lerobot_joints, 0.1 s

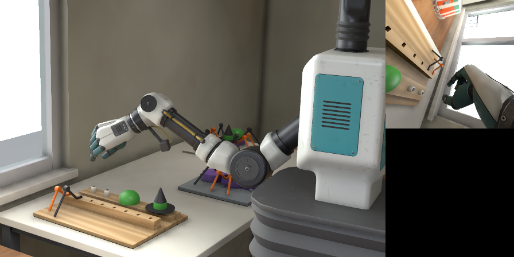R joints 39 -10 81 12 -67 -82, 687 -120 145, 66 -26 -71, 36 93 0, 12, tips 15 28 124, 15 66 125, 7 43 74, -10 40 66, -22 39 60. Torso joints 400. Base. Camera -298 1294 663, 43 -87 -24, -89 -45 3
{"j1.pos": 38.7, "j2.pos": -9.8, "j3.pos": 80.7, "j4.pos": 12.3, "j5.pos": -67.1, "j6.pos": -81.6, "grip.pos": 13, "thumb_x.pos": 14.7, "thumb_y.pos": 27.6, "thumb_z.pos": 124.4, "index_x.pos": 15.4, "index_y.pos": 65.9, "index_z.pos": 125.3, "middle_x.pos": 6.7, "middle_y.pos": 43.4, "middle_z.pos": 73.7, "ring_x.pos": -9.8, "ring_y.pos": 40.0, "ring_z.pos": 66.2, "little_x.pos": -21.6, "little_y.pos": 38.8, "little_z.pos": 59.7, "t1.pos": 400.1, "forward.pos": 0.0, "left.pos": 0.0, "turn_left.pos": 0.0}

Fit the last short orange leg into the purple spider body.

{"j1.pos": 46.3, "j2.pos": -11.8, "j3.pos": 66.8, "j4.pos": 17.2, "j5.pos": -63.3, "j6.pos": -88.4, "grip.pos": 13, "thumb_x.pos": 14.8, "thumb_y.pos": 27.5, "thumb_z.pos": 124.4, "index_x.pos": 14.8, "index_y.pos": 66.0, "index_z.pos": 125.2, "middle_x.pos": 6.6, "middle_y.pos": 42.9, "middle_z.pos": 73.6, "ring_x.pos": -9.9, "ring_y.pos": 39.9, "ring_z.pos": 65.9, "little_x.pos": -21.4, "little_y.pos": 38.7, "little_z.pos": 59.7, "t1.pos": 400.1, "forward.pos": 0.1, "left.pos": -0.1, "turn_left.pos": 0.0}
